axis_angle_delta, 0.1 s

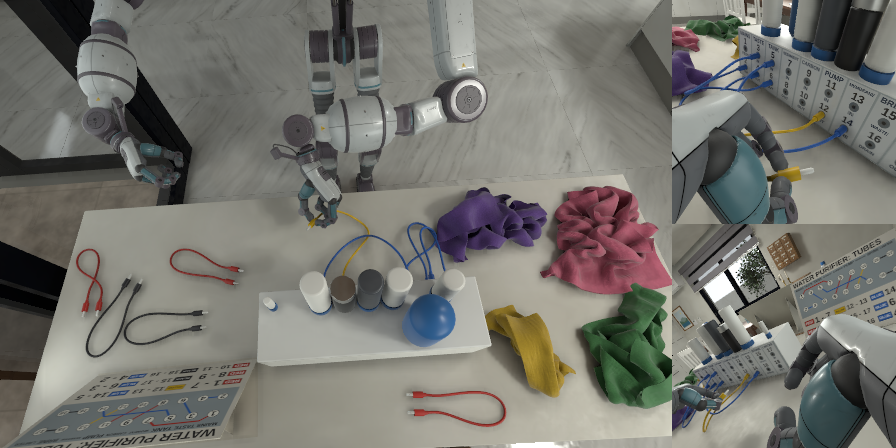R 475 -482 183, 9 90 -42, 98 -2 17, 12, tips 24 36 133, 26 81 136, 9 55 93. L 619 -130 89, 52 -32 -79, -50 -86 2, 0, tips 23 -43 133, 28 -70 136, 8 -56 78. Base. Camera 1049 -53 970, -43 -2 -90, 6 100 -5

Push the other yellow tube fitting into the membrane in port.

right position: 0.0 0.0 0.0; gripper: 1.2; thumb: 0.0 0.0 0.0; index: 0.0 0.0 0.0; middle: 0.0 0.0 0.0
left position: 2.5 0.7 0.1; rotation: 0.11 0.12 0.99 9.6; thumb: 0.4 -2.1 -1.3; index: 0.3 2.1 -1.4; middle: 0.0 0.0 0.0
base: 0.0 0.0 0.0
